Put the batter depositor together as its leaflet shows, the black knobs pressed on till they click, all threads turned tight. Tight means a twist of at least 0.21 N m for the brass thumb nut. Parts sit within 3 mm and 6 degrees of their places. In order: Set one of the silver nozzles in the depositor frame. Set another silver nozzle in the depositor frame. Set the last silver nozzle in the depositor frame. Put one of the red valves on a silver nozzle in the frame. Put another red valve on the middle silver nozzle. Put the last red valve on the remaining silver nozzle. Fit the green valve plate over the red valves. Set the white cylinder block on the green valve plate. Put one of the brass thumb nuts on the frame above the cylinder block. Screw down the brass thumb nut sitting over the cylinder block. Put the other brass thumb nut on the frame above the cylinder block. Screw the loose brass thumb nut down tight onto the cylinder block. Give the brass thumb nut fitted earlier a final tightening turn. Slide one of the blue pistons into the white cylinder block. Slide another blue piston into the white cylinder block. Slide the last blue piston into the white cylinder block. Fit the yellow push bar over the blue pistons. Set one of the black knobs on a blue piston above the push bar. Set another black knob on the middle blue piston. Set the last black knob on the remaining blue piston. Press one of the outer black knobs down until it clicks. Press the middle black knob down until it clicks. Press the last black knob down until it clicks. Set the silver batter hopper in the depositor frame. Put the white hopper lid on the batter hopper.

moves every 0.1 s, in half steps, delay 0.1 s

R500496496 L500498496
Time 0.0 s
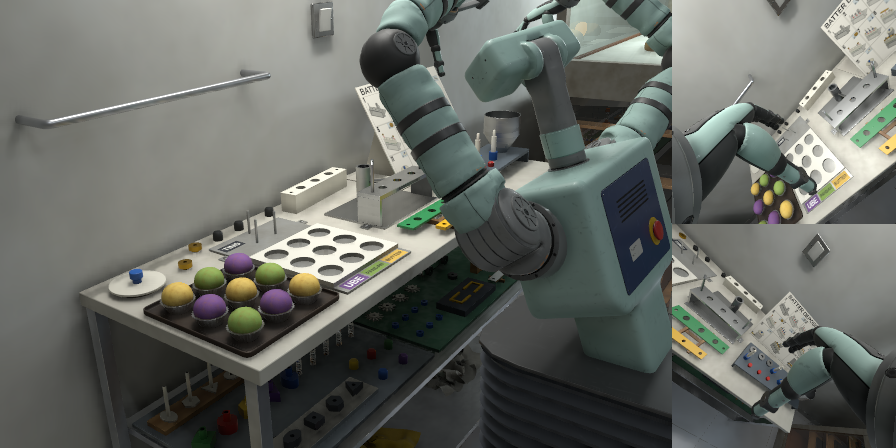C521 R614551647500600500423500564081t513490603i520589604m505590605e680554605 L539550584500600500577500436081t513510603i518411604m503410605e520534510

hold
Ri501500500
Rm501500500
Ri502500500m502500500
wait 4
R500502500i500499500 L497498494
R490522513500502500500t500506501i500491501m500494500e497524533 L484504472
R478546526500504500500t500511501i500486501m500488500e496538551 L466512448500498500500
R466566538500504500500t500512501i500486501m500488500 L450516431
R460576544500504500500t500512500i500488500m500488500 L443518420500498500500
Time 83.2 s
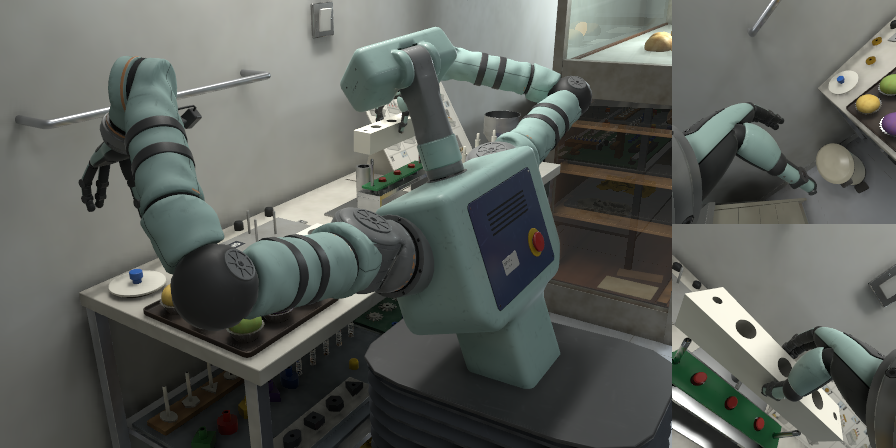C521 R532592647487599510422484560040t513512605i520565605m505565605e626572613 L421577476500600500585500447081t513510603i518411604m503410605e466577409

hold
hold
hold
hold
hold
hold
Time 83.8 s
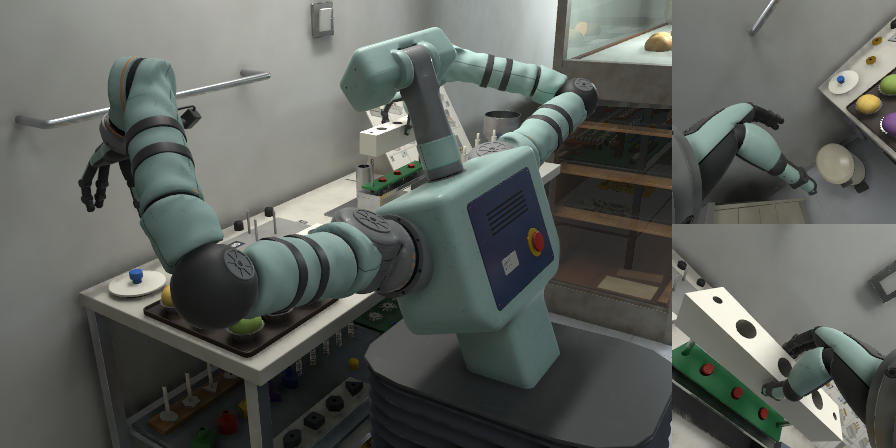C521 R534593646487599509422484560040t513512605i520565605m505565605e628573612 L420578476500600499585500447081t513510603i518411604m503410605e466577409

hold
R502492497
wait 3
R501496498498500496500
R501498498496498495500
R501500498498498496500
R501502498
R502502497
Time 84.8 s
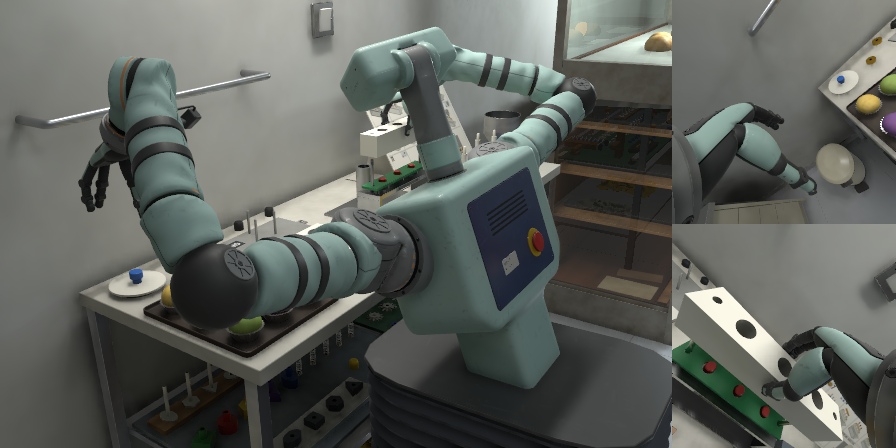C521 R534594646490599507421488560040t513512605i520565605m505565605e627573613 L420578476500600499585500447081t513510603i518411604m503410605e466577409

R502502497
R501502498
R501502498
R502502497
R502502497
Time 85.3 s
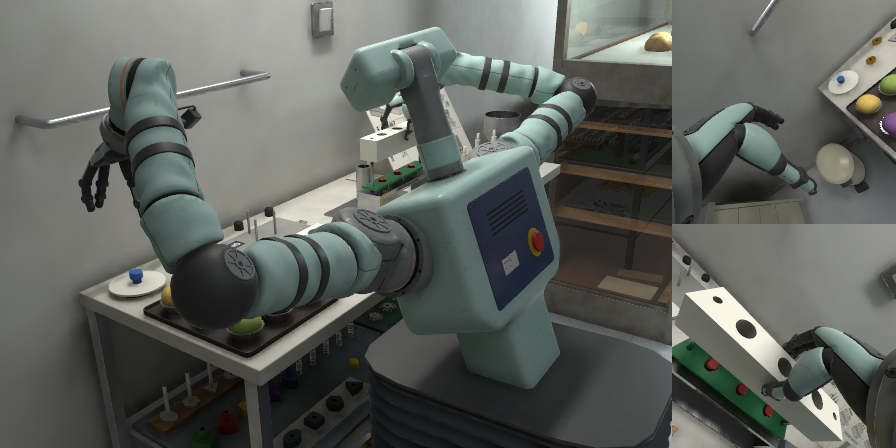C521 R534597646490599507421488560040t513512605i520565605m505565605e627573612 L420578476500600499585500447081t513510603i518411604m503410605e466577409

R502502497t501531491m500485496
R502500497
R501498498
hold
R502492497
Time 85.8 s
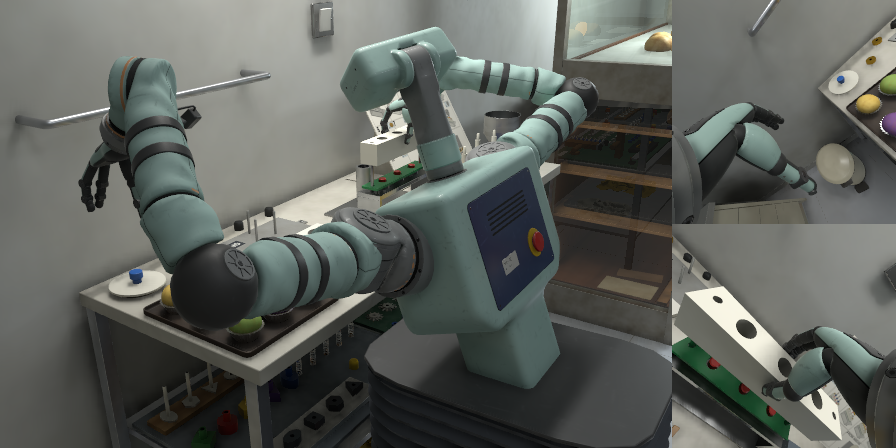C521 R534599646490599507421488560040t512512605i520565605m505565605e628573612 L420578476500600499585500447081t513510603i518411604m503410605e466577409

hold
hold
hold
R502494497503500499500
R502498497
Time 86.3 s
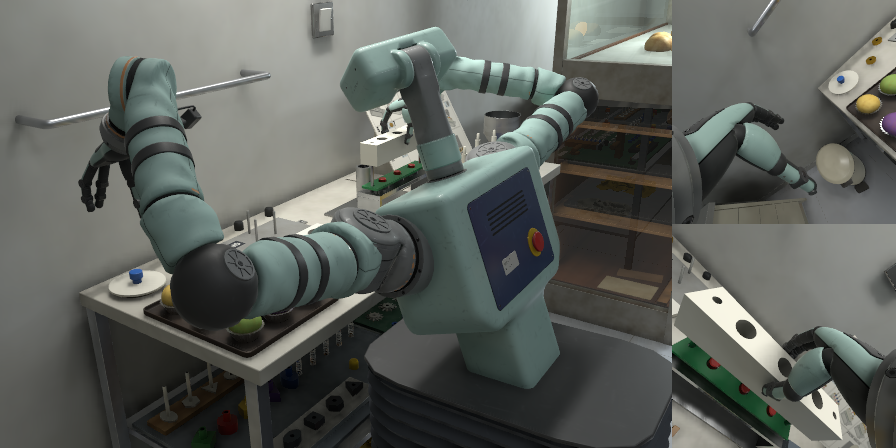C521 R534599646490599508421488560040t512512605i520565605m505565605e628573612 L420578476500600499585500447081t513510603i518411604m503410605e466577409

R502502497
R501504498
R501504498
R502506497
R502506497
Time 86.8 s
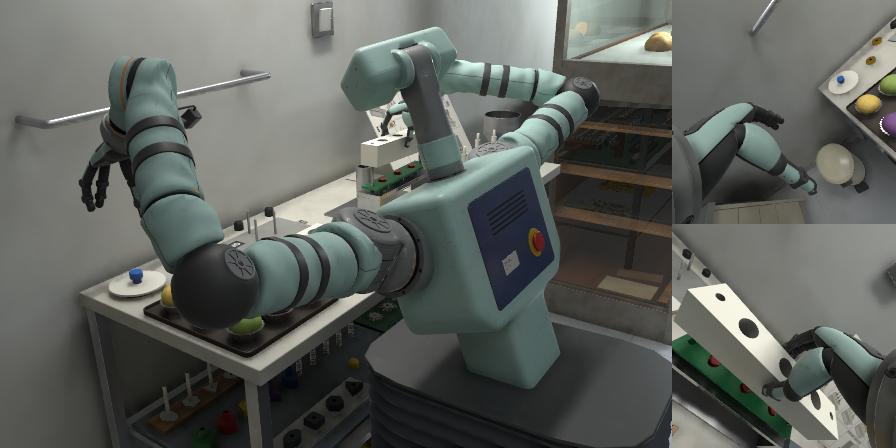C521 R534601646490599509421487560040t512512605i520565605m505565605e628573612 L421577476500600499585500447081t513510603i518411604m503410605e466577409

R500508496
R500490496
hold
hold
R500492496
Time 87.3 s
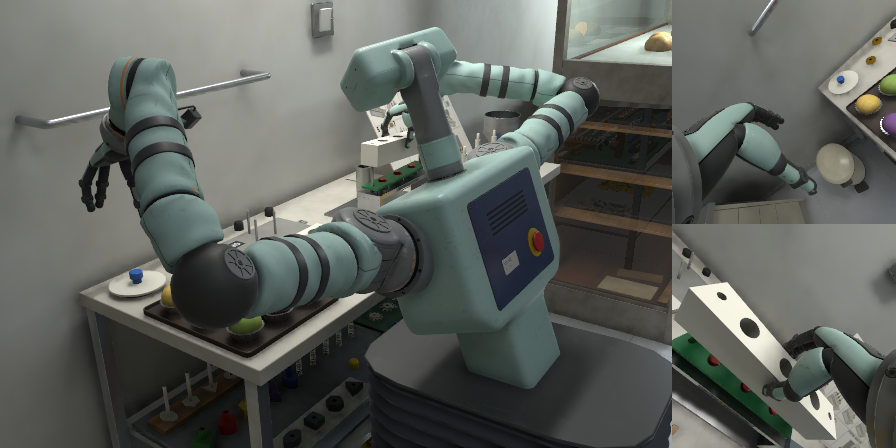C521 R534601646491599508421487560040t512512605i519565605m505565606e628572611 L420578476500600499585500447081t513510603i518411604m503410605e466577409

hold
hold
R499492494503500499500
R499492494507500497500
R500490493508500495500
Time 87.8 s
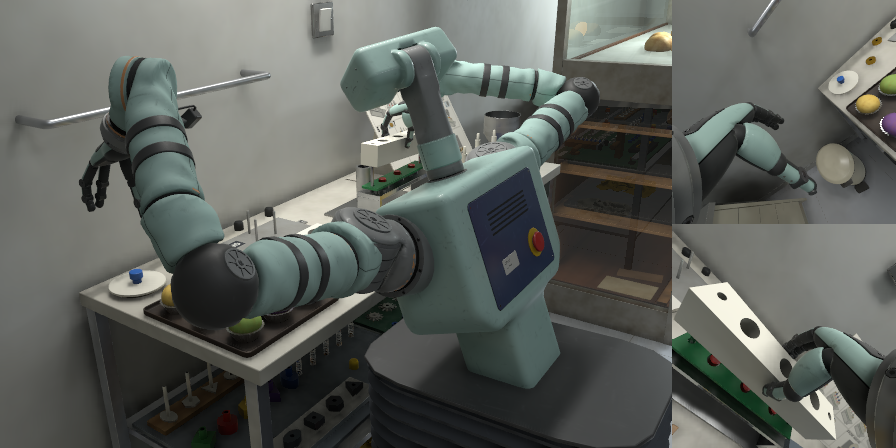C521 R534601646491599510421487560040t512512605i519565605m505565606e628572611 L421577476500600499585500447081t513510603i518411604m503410605e466577409

R500490493508500495500
R499492494508500495500
R499498494504500498500
R499502494
R500506496
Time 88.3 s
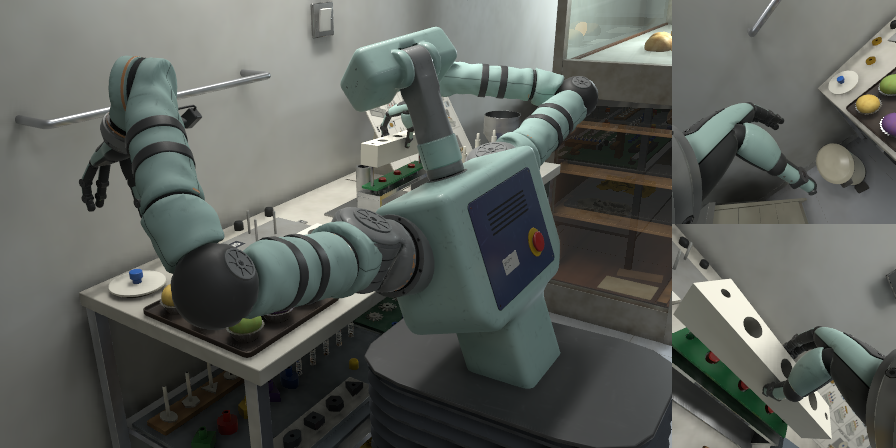C521 R534601646494599515421486560040t512512605i519565605m505565606e627572612 L421577476500600499585500447081t513510603i518411604m503410605e466577409

R499492497t504530491
hold
hold
R502492494
hold
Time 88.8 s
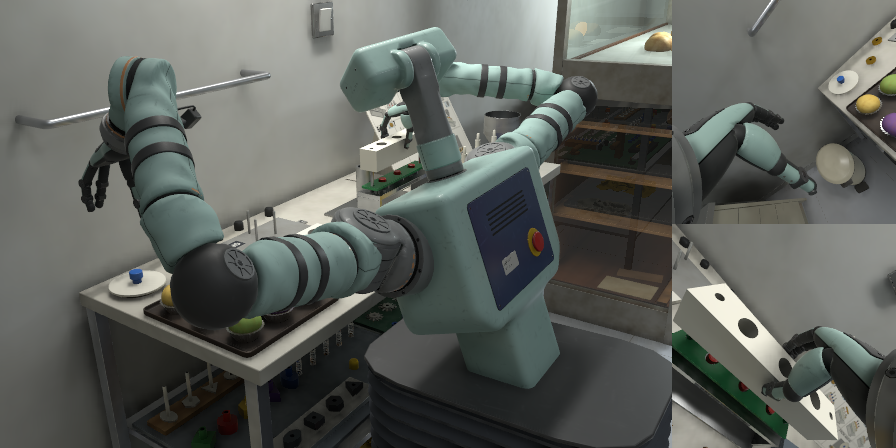C521 R533601646494599514421487559040t513512605i520565605m505565606e627572612 L420578476500600499585500447081t513510603i518411604m503410605e466577409

hold
hold
R501492498499500502500
R502490497
R502492497499500502500
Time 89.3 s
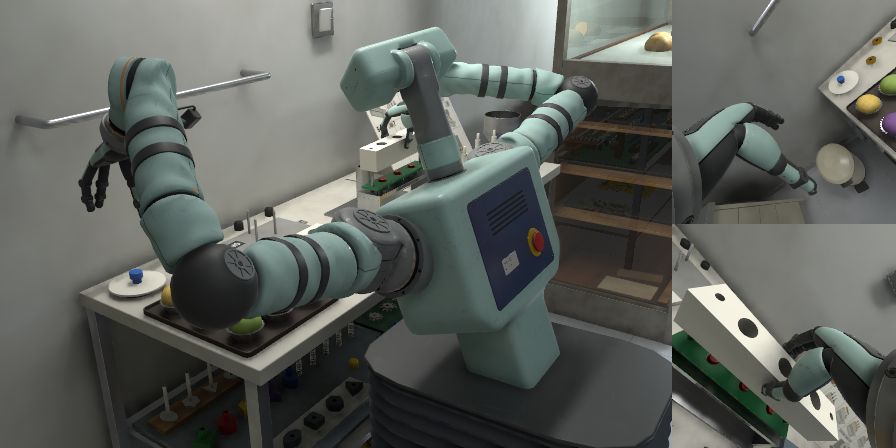C521 R534601645494599514421486559040t513512605i520565605m505565606e627572612 L420578476500600499585500447081t513510603i518411604m503410605e466577409

R502498497
R502502497
R502504497
R501504498
R501504498
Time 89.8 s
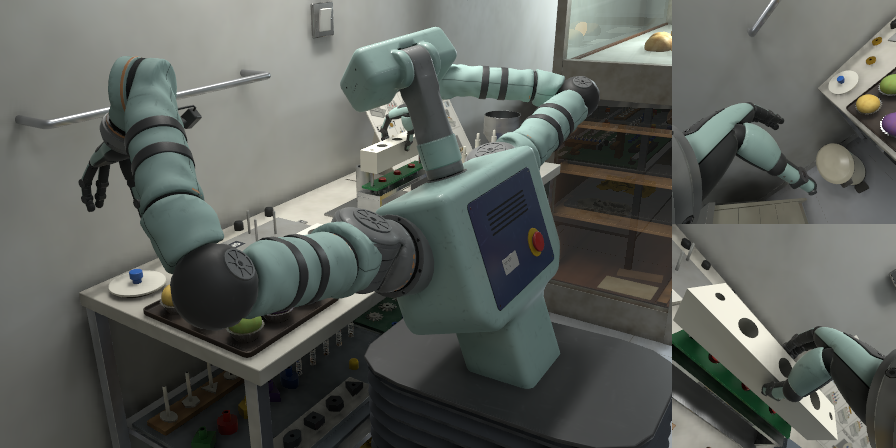C521 R534603645493599514421486559040t513512604i520565605m505565606e628572611 L420578476500600499585500447081t513510603i518411604m503410605e466577409

R502502497
R502502497
R502502497
R502504497
R502504497
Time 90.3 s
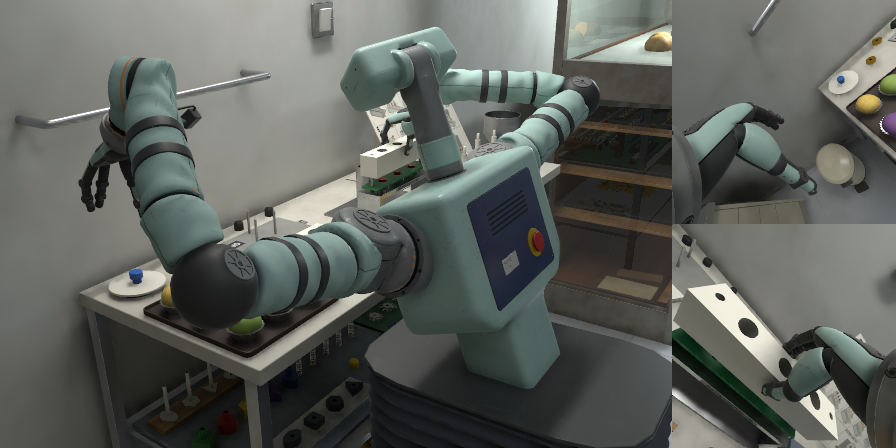C521 R534606645493599514421486559040t513512604i520565605m505565606e628572611 L420578476500600499585500447081t513510603i518411604m503410605e466577409

R501502498
R501502498
R502504497
R502504497
R502502497
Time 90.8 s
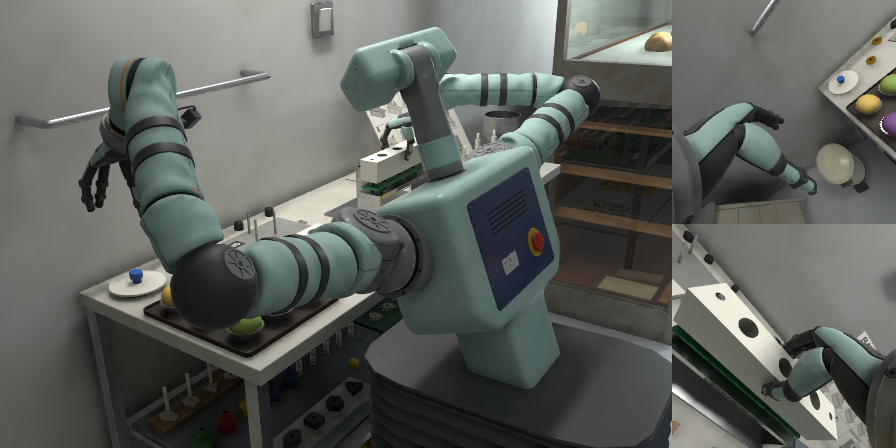C521 R534609645493599514421486559040t513512604i520565605m505565606e628572611 L420578476500600499585500447081t513510603i518411604m503410605e466577409

R502502497
R502502497
R502502497
R502502497
R501500498
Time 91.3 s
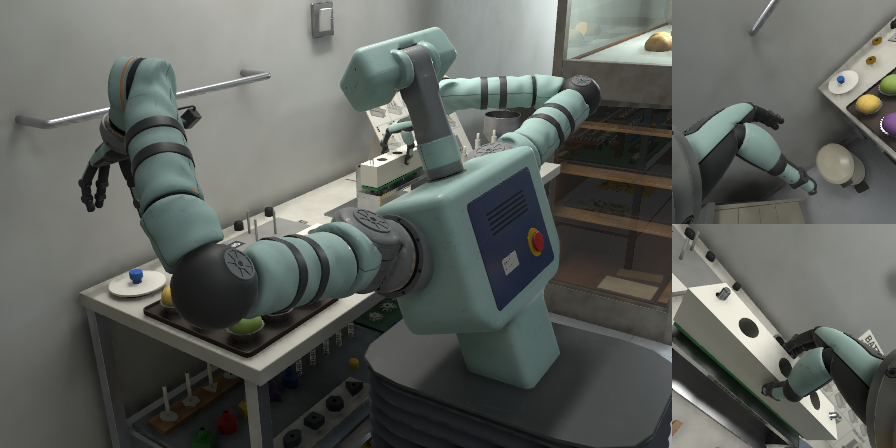C521 R534611645493599514421486559040t513512604i520565605m505565606e629572610 L420578476500600499585500447081t513510603i518411604m503410605e466577409

hold
R502494497t501531491i499486497m499485495
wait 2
R501498498t501524494i500489498m500488496
R501500498t500508499i500496500m500496499
R501498498t500499500i500501500m500501500
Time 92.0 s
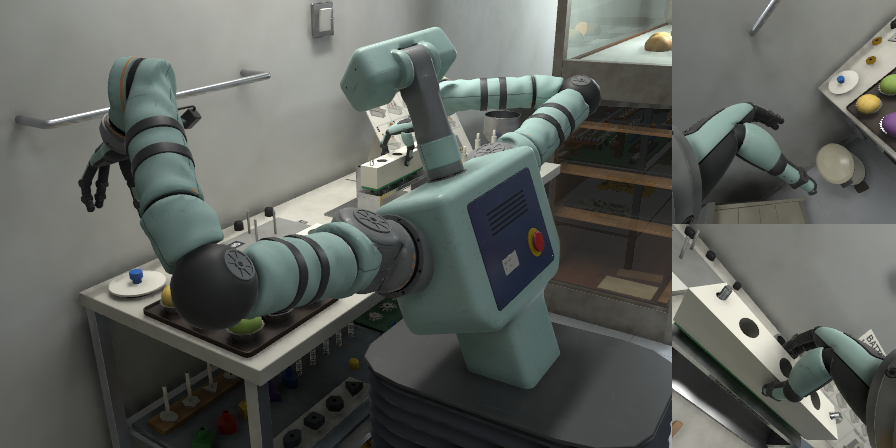C521 R534612645493599514421486560041t512512604i520565605m505565606e628571610 L420578476500600500585500447081t513510603i518411604m503410605e466577409

R501496498t500499500i500501500m500501500
R501494498t500499500i500502500m500502500
R501488498t500498500i500502500m500502500
R501464498t501495500i500506500m500505500
R499438497t501493500i500508500m500507500
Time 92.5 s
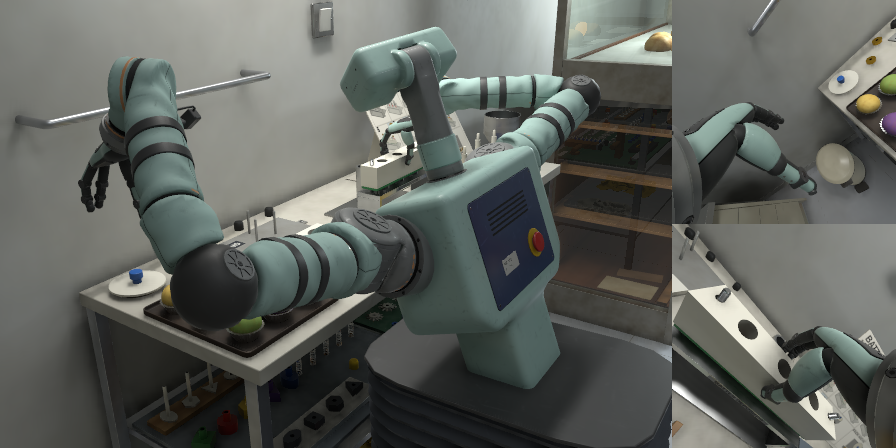C521 R534610645493599514421486560047t512509604i520568605m505568606e628571611 L420578476500600499585500447081t513510603i518411604m503410605e466577409

R493422493t500496500i500505500m500505500e481504521
R477416488t500499500i500501500
R450428478496506502500t500501500
R425448466493512503500
R408474458493514503500t500501500
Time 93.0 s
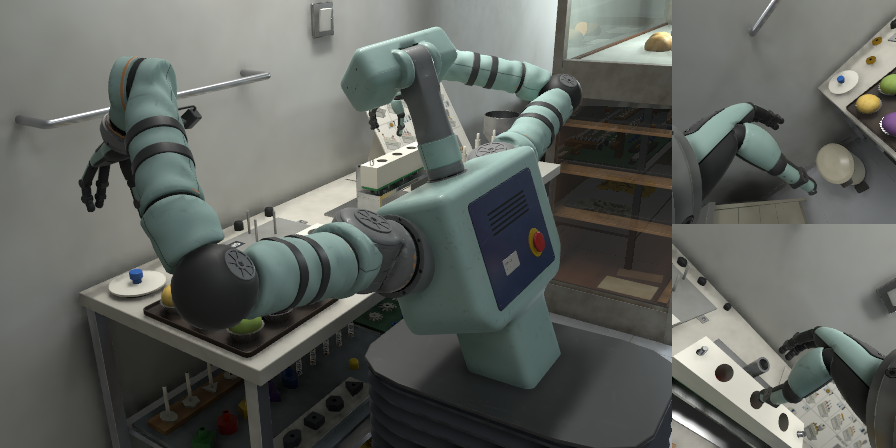C521 R525591641493599512423487562056t513504604i520573606m505573606e621571618 L421577476500600499585500447081t513510603i518411604m503410605e466577409

R403496454495512504500
R404506453495512504500e377508551
R404508453495514504500e375502536
R404508453495514504500
R404512453493512503500
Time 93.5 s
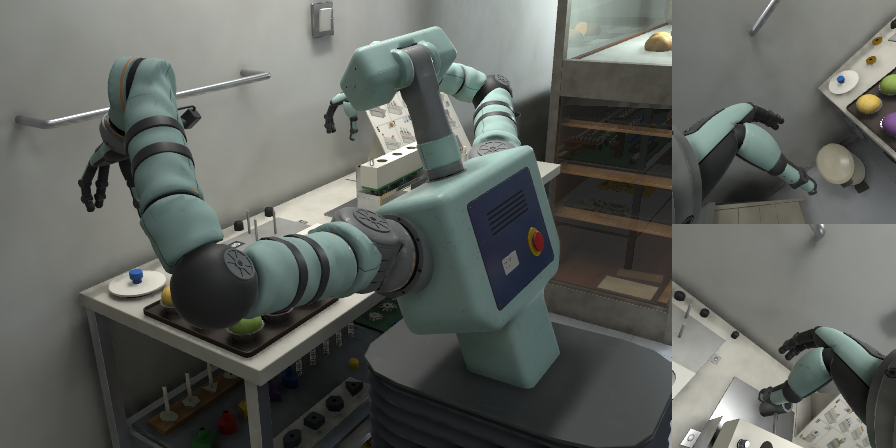C521 R498591629492599507432489572056t513505604i520573606m505573606e588573634 L420578476500600499585500447081t513510603i518411604m503410605e466577409

R403510454495512504500
R403510454495512504500
R406510454494512506500
R405510456494514506500
R407510457495514504500
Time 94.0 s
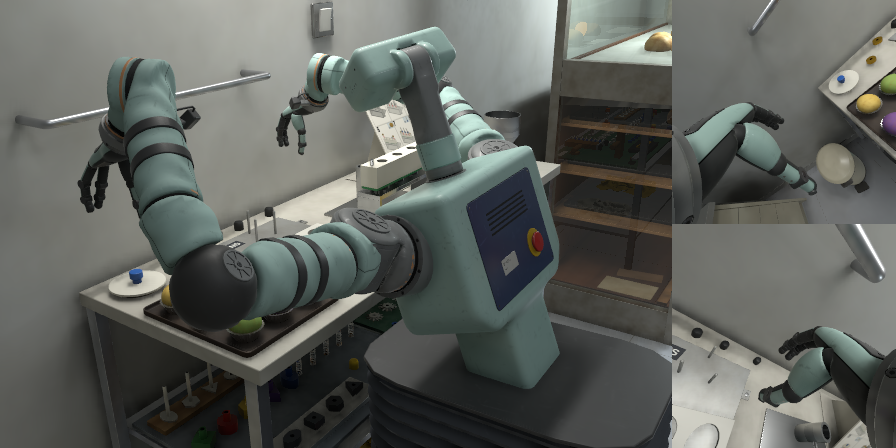C521 R470595616490599503441492581056t513505604i520573606m505573606e555571632 L420578475500600499585500447081t513510603i518411604m503410605e466577409

R405512456495512504500
R405512456494512506500
R405510456494512506500
R407512457494512506500
R407516459494512506500
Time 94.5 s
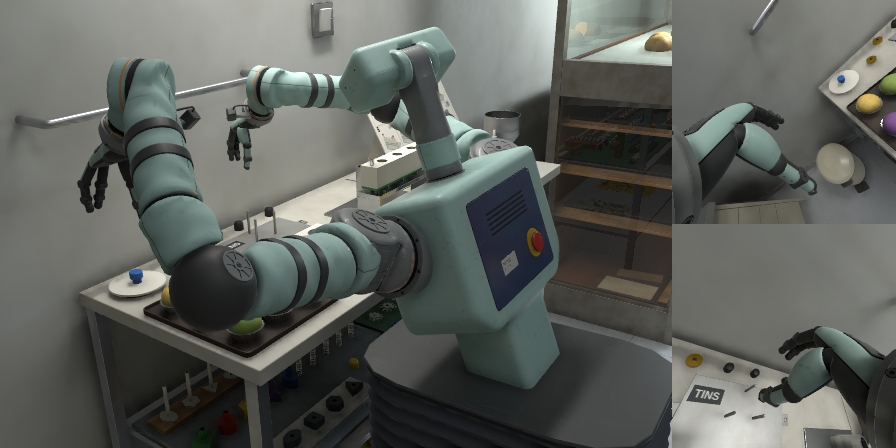C521 R443598603488599499452495588056t513505604i520573606m505574606e528571618 L420578475500600499585500447081t513510603i518411604m503410605e466577409

R415534462494512506500
R425554466494514506500
R440576475494512506500
R459592483494510506500
R475598491
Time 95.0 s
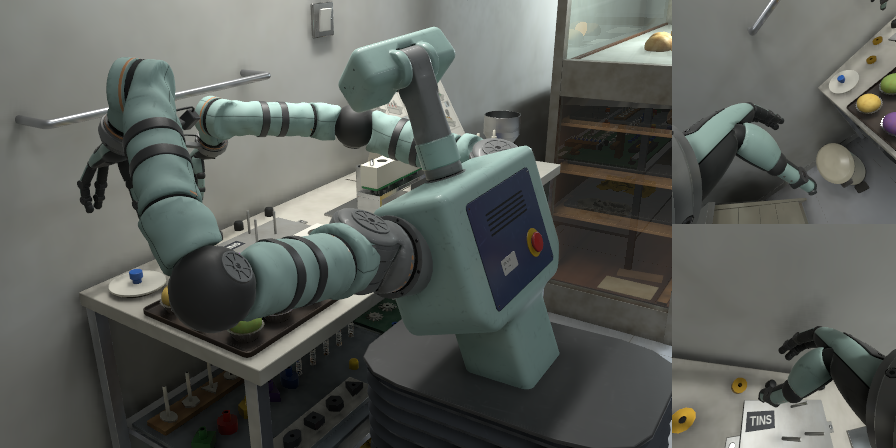C521 R421613593485599495463499593056t513505604i520573606m505574606e509579597 L420578475500600500585500447081t513510603i518411604m503410605e466577409

R486596496
R494584498
R500566500
R504534500
R504508500
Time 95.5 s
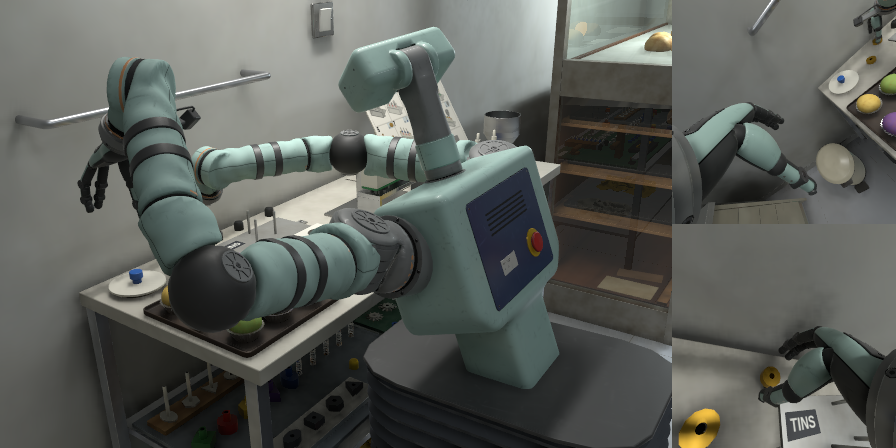C521 R418636592484599494464500593056t513505604i520573606m505574606e506593595 L420578475500600500585500447081t513510603i518411604m503410605e466577409

hold
hold
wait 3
R505496503
hold
R506496502
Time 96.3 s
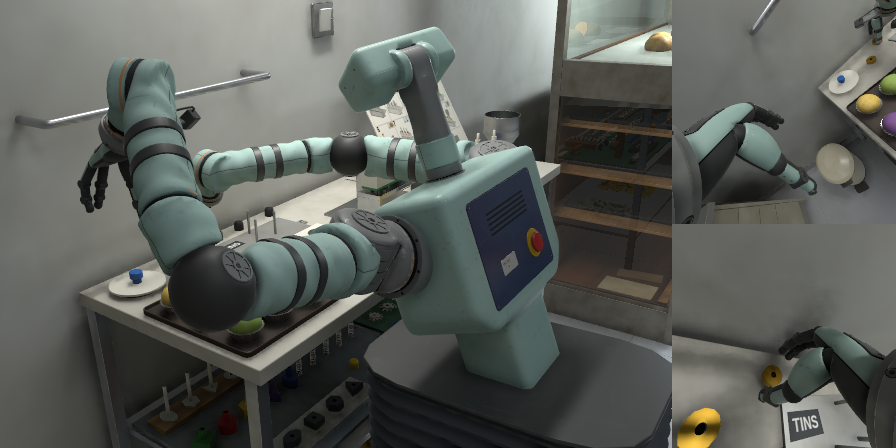C521 R418637593484599494464500593056t513505604i520573606m505574606e506593595 L420578475500600500585500447081t513510603i518411604m503410605e466577409

hold
hold
R506508502t500503500i500498500m501497500
R509520501497502501500t500505500i500496500m501495500
R507522500t500505500i500496500
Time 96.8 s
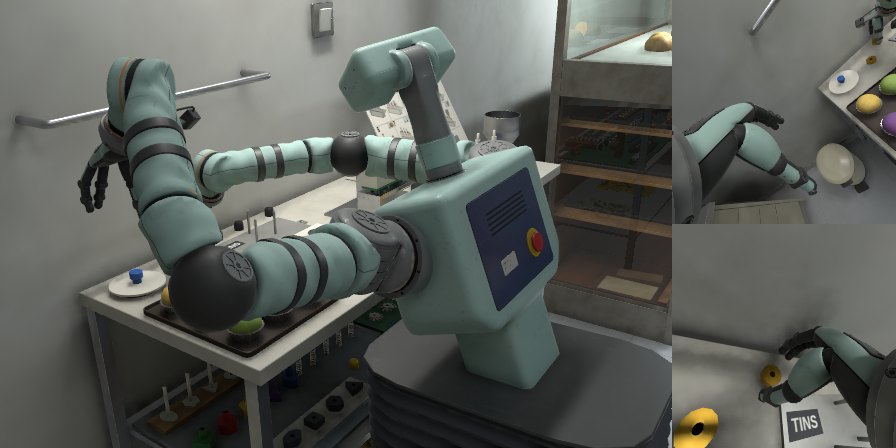C521 R418638593484599494464500593055t513505604i520573606m505573606e506594596 L420578475500600500585500447081t513510603i518411604m503410605e466577409

R504516500500500500500t500505500i500496500m500495500
R503508499t500503500i500499500m500498499
Rt500512499i499494500m499494499
Rt500501500i500499500m500498500
Rt500512498i499493499m500493499
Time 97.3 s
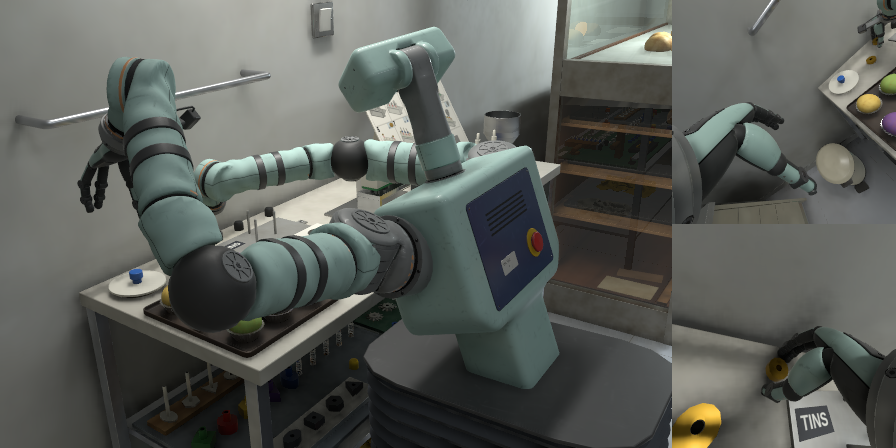C521 R418642593484598494465500594042t513513604i520568606m506567605e506596596 L420578475500600500585500447081t513510603i518411604m503410605e466577409

Rt499500500i500497500m500498500
Rt500503500i500495500m500495500
Rt500501501i501496500m500496500
R504496500i500495500m500496500
Rt500503500i500495500m500495500
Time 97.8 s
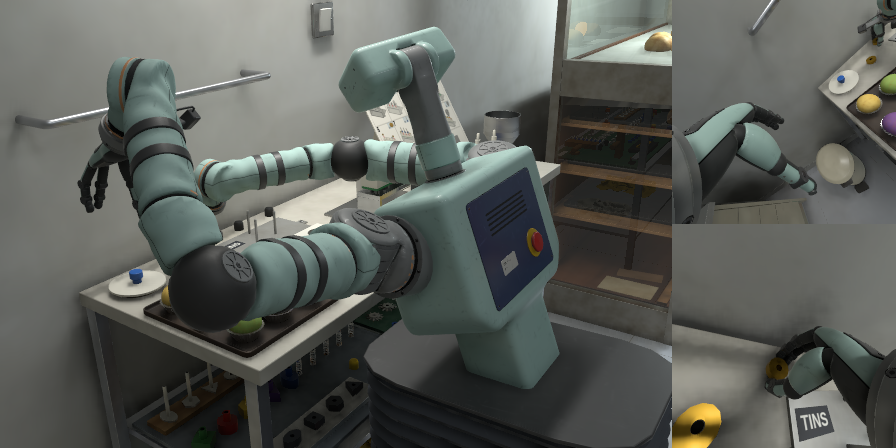C521 R418642593484598494465500594029t513519604i520561605m505560605e506596596 L420578475500600500585500447081t513510603i518411604m503410605e466577409

Rt500504500i500495500m500496500
Rt500499500i500500499m500495500
Rt500506499i500498499m500499499
Rt501513497i499495499m500497498
Rt501516496i499494499m500496498
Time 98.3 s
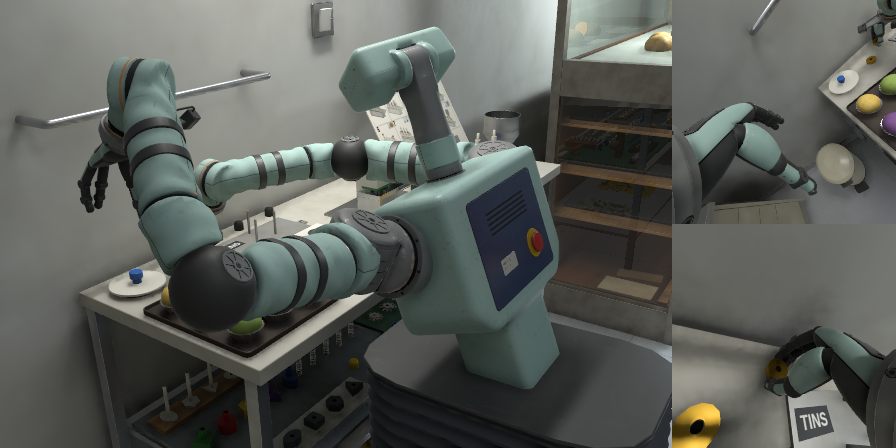C521 R418642593484598494465500594025t513519605i520557605m505556605e506596596 L420578475500600500585500447081t513510603i518411604m503410605e466577409

R504494500t501511497i499495499
R504476500t501511497i499493498m500494498
R504452500
R508428503
R512410503t501513497
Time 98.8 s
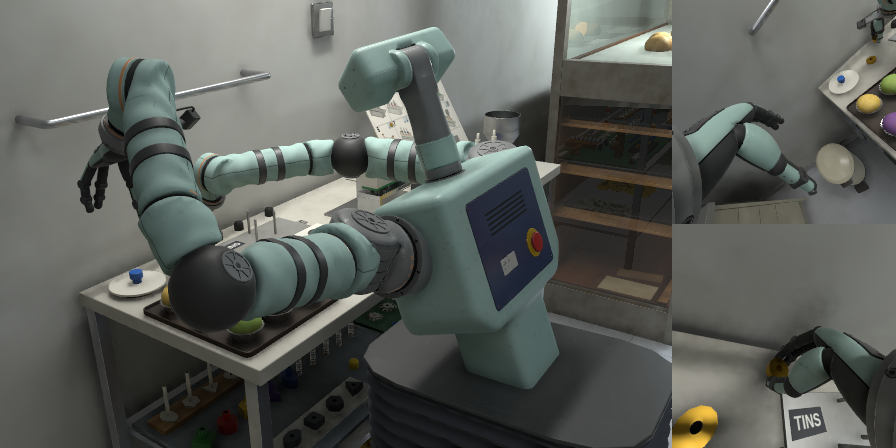C521 R418637593484598494465500594023t513522604i520557605m506557605e506594596 L420578475500600500585500447081t513510603i518411604m503410605e466577409

R521398509t501515496i499492498m499493498
R531396515500498500500t501516496e517446518
R546402525e531446534
R559412533500498500500
R576430541500496500500m500492497
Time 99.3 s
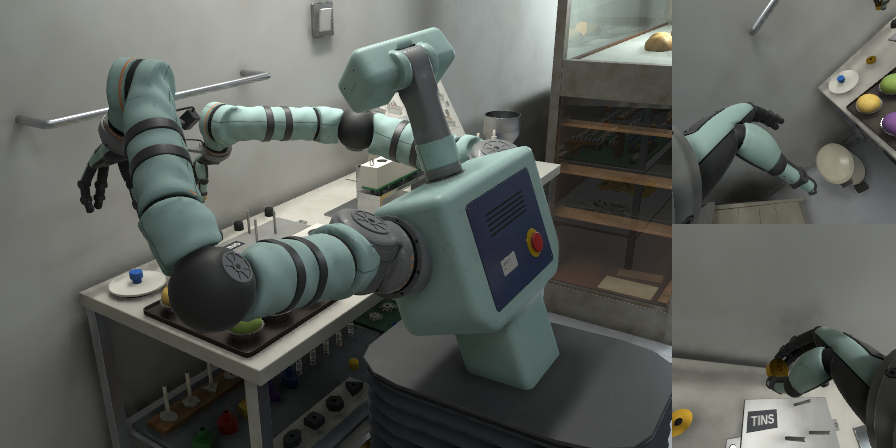C521 R425612597484598494464500593022t513522604i520557605m505557605e511580602 L420578475500600500585500447081t513510603i518411604m503410605e466577409

R587446546
R592456549499496497500
R592462552
R594464553498498499500
R595464552498496499500
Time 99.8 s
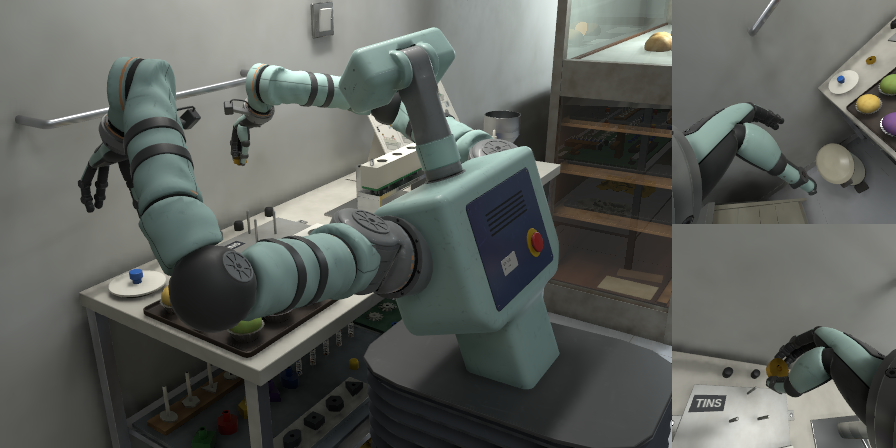C521 R447597609484598493461500592022t513522604i520557605m505557605e531572620 L420578475500600500585500447081t513510603i518411604m503410605e466577409

R595464552
R594464553499498497500
R592464552501496498500
R594464553
R595464552498498499500
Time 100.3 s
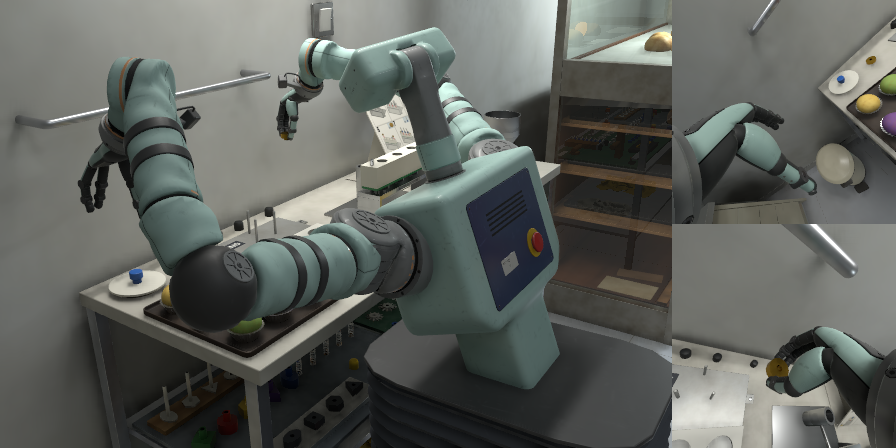C521 R473587623483598493458500591022t513522604i520557605m505557605e556568632 L420578475500600500585500447081t513510603i518411604m503410605e466577409

R593464551498496499500
R592464552499496497500
R594464553
R592464552500498500500
R593462551500496500500
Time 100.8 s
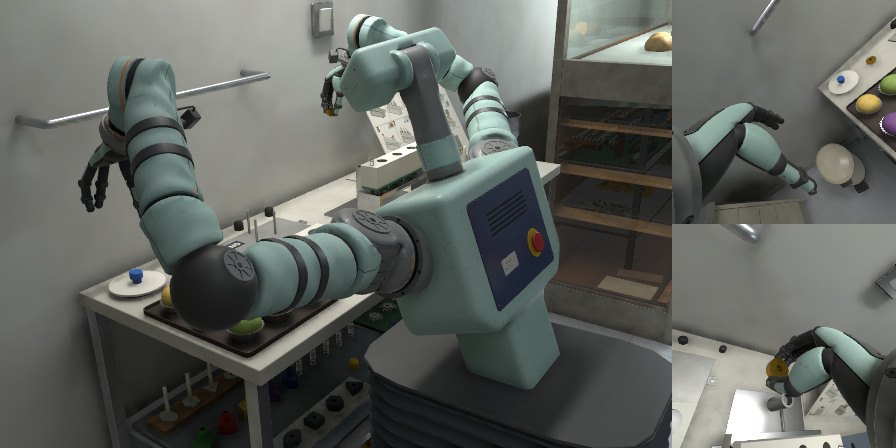C521 R498578638484598492455500590022t513522604i520557605m505557605e582569634 L420578476500600500585500447081t513510603i518411604m503410605e466577409

R593462551
R592462550501498498500
R592464550501496498500
R592466550
R592472552500498500500
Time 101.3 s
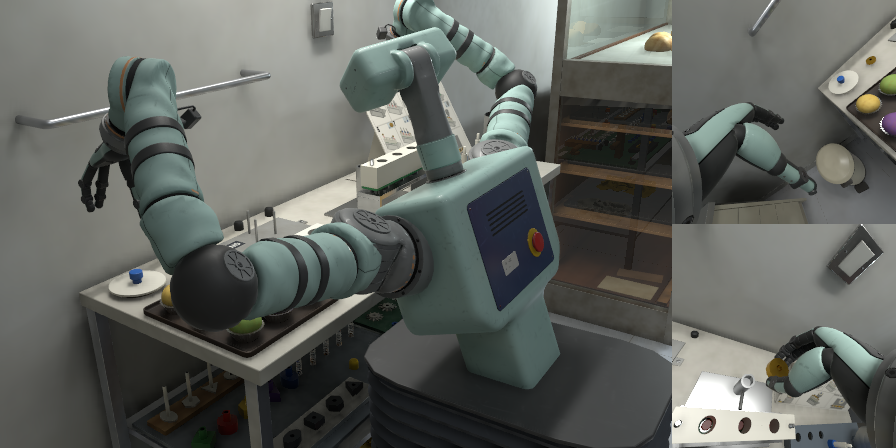C521 R524568652484598491452500588022t513522604i520557605m505557605e602570629 L420578476500600500585500447081t513510603i518411604m503410605e466577409

R591486551500496500500
R580524542
R564562534501498498500
R544584524
R529596514
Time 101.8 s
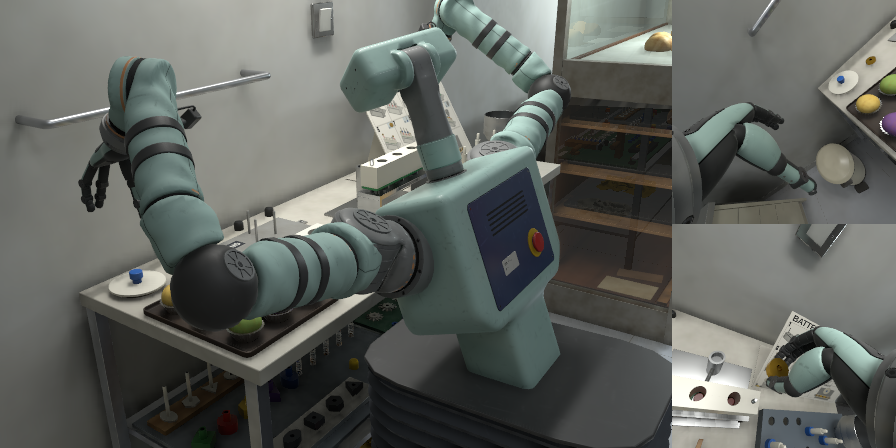C521 R546572665485598491450500586022t513522604i520557605m505557605e618572621 L420578476500600500585500447081t513510603i518411604m503410605e466577409

R517596506
R509588501
R504568500e516510489
R503548499
R501524498
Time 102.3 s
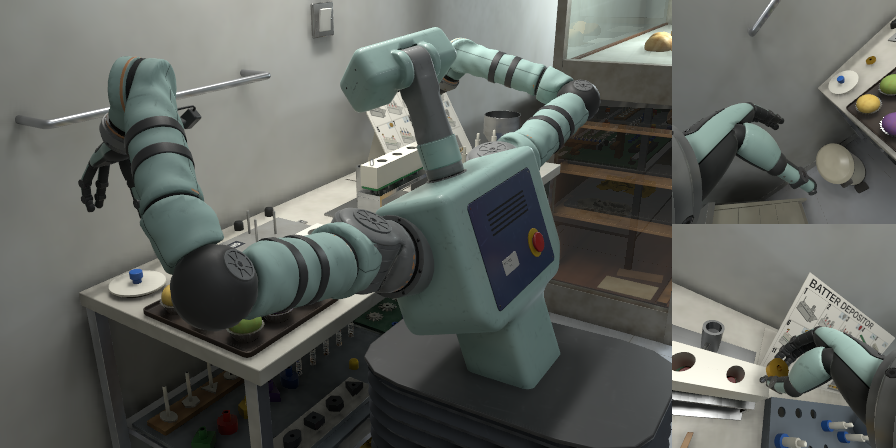C521 R551597667485598491450500586022t513522604i520557605m505557605e629575612 L420578476500600500585500447081t513510603i518411604m503410605e466577409

hold
hold
hold
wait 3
R499496497
hold
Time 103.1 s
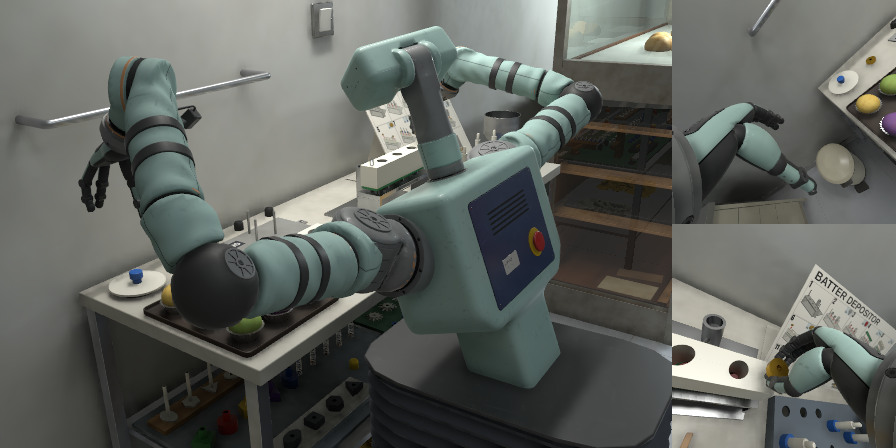C521 R551601667485598491450500586022t513522604i520556605m505557605e630575611 L420578476500600499585500447081t513510603i518411604m503410605e466577409

hold
hold
R502498497
R500500496503500499500
R500502496
R502504497
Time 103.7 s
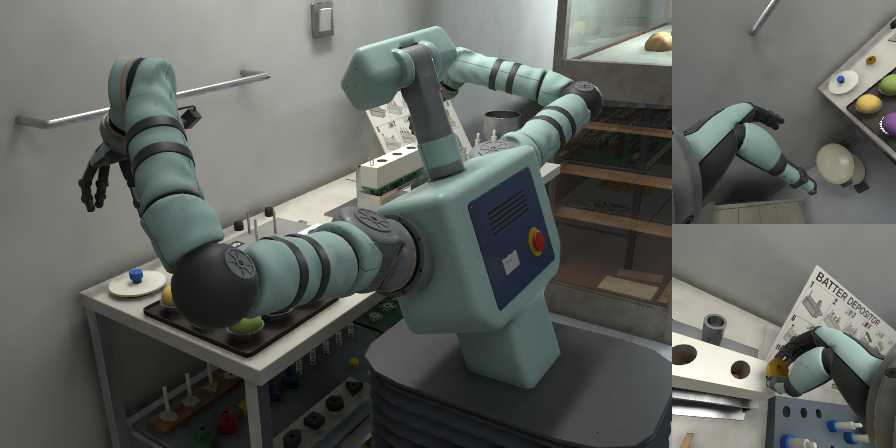C521 R550601667486599492450500586022t513522604i520557605m505557605e630575611 L420578476500600499585500447081t513510603i518411604m503410605e466577409

R501506498
R501506498
R503508499
R502496501
hold
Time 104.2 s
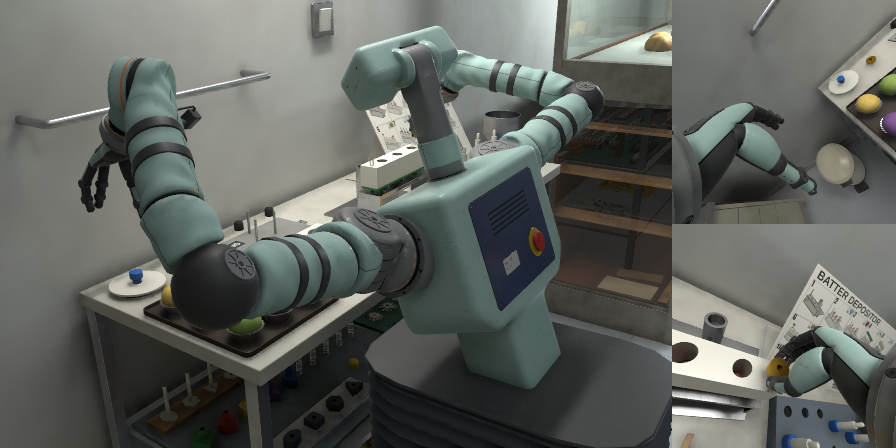C521 R550602667485599492450499586022t513522604i520556605m505556605e630575610 L420578475500600500585500447081t513510603i518411604m503410605e466577409

hold
hold
R502498497
hold
R503498499
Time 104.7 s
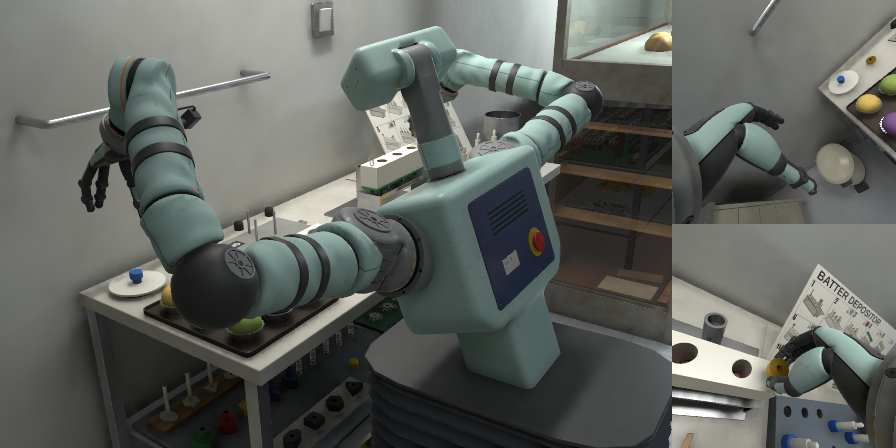C521 R550602667485599492450500586022t513522604i520556605m505556605e630575611 L420578476500600500585500447081t513510603i518411604m503410605e466577409

R504496500
hold
R503500499501500503500
R501504498
R501506498
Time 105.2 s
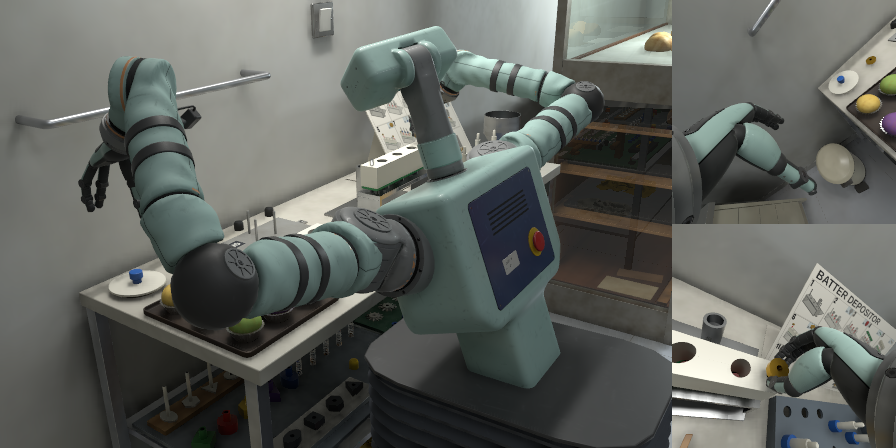C521 R551603667484598492450499586022t513522604i520556605m505556605e630575610 L420578476500600499585500447081t513510603i518411604m503410605e466577409

R501506498
R502506497
R502504497
Rt502514496i499491498
R501500498
R501496498
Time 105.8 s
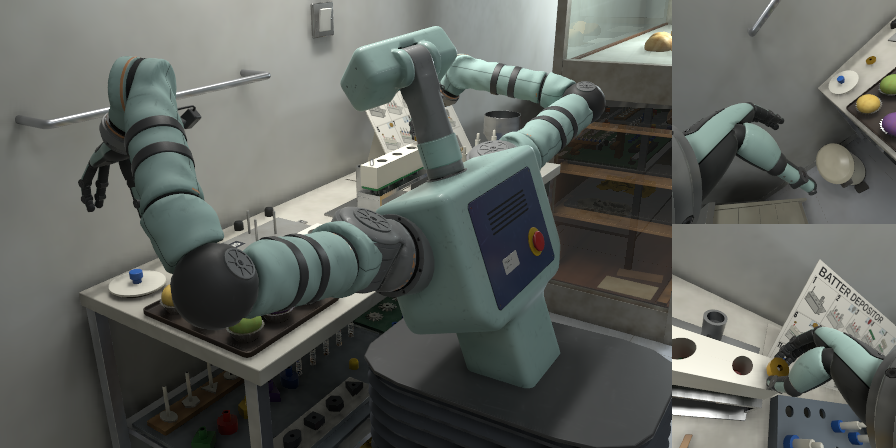C521 R551605667484598492450499586022t513523604i520557605m505557605e631575610 L420578476500600499585500447081t513510603i518411604m503410605e466577409

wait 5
Rt501511497i498492498m500494498
Rt500504499i499497499m500498499
Rt500499500i500501500m500501500
Rt500499500m500501500
Rt500498500i500502500m500502500
Rt500498500i500502500m500502500
Rt500495500i500505500m500505500
Rt500490500i500510500m500510500
Rt500485500i500514500m500515500
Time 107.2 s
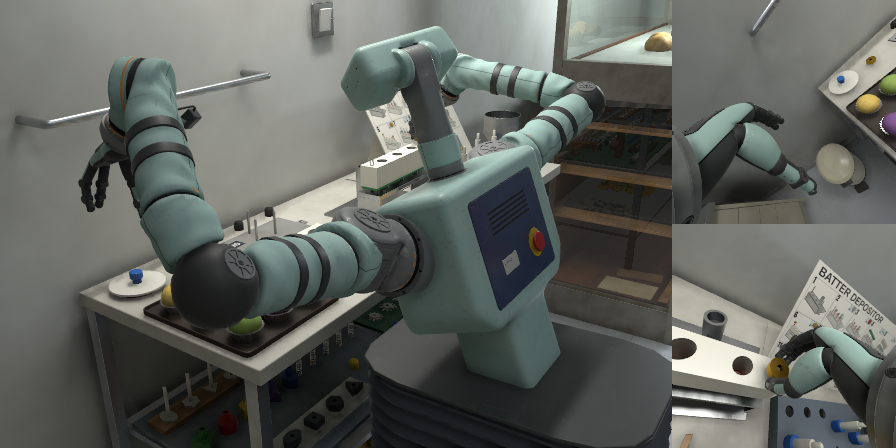C521 R551605667484598492450499586029t513519604i520560605m505561605e631575610 L420578476500600499585500447081t513510603i518411604m503410605e466577409

Rt500482500i500517500m500517500
Rt500486500
hold
hold
hold
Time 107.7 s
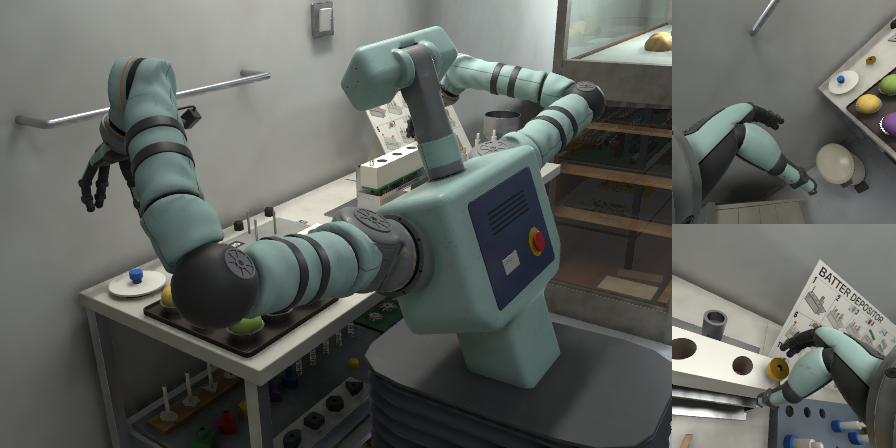C521 R551605667484598492450499586068t512499605i520580606m505580605e631575610 L420578476500600499585500447081t513510603i518411604m503410605e466577409

R501498498501500498500
R497498505505500492500
R490500512508500484500
R488500516509500482500
R488500516509500482500
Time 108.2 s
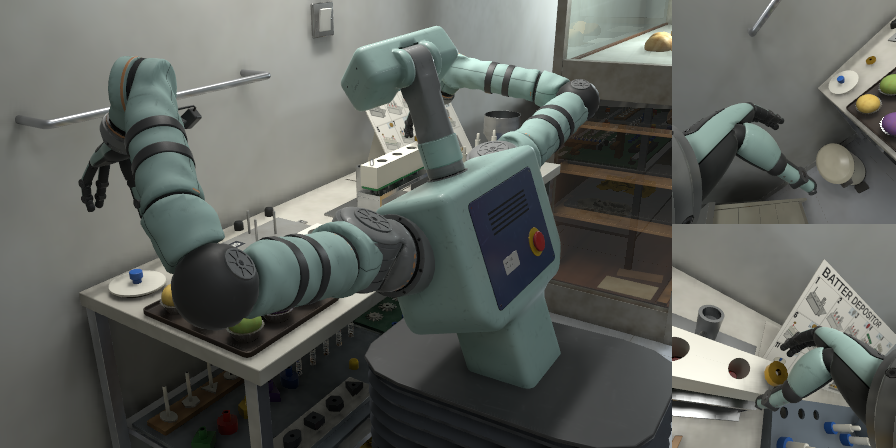C521 R549605669493600496450500586070t512498604i520580606m505580605e628574612 L420578476500600499585500447081t513510603i518411604m503410605e466577409

R486500517506500487500
R488498519
R486498510
R484496502t500504501
R482496503t501507501
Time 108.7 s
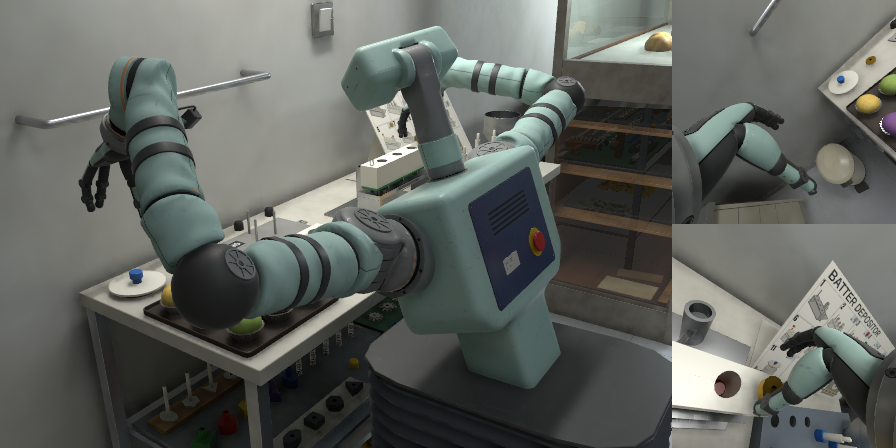C521 R546605673500600499449501586076t512492603i520580606m505580605e622573618 L421577475500600500585500447081t513510603i518411604m503410605e466577409

R480498509t501509502
R486498517t501511502
R496498521t498511502
R506498520t496511501
R514498519t493509501
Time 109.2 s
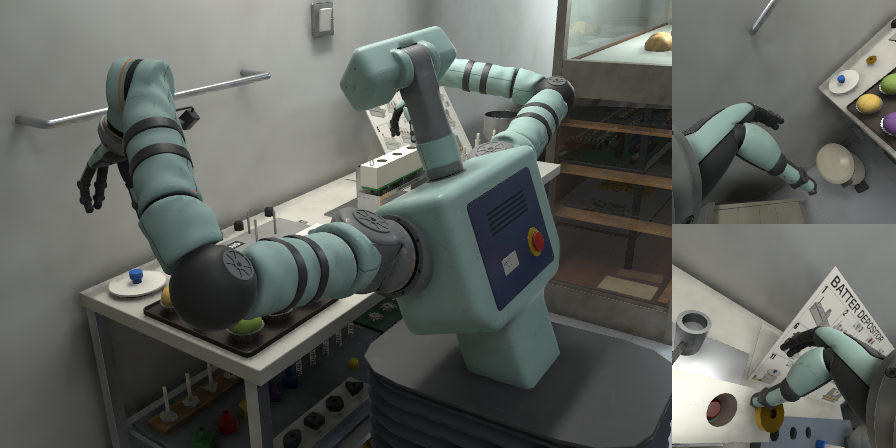C521 R541605676500600499450501586070t519498605i520580606m505580605e619573621 L420578475500600500585500447081t513510603i518411604m503410605e466577409

R522498514t491505500
R525498509t490501500
R524500499t489496499
R524500492t491492499
R520498484t494488498
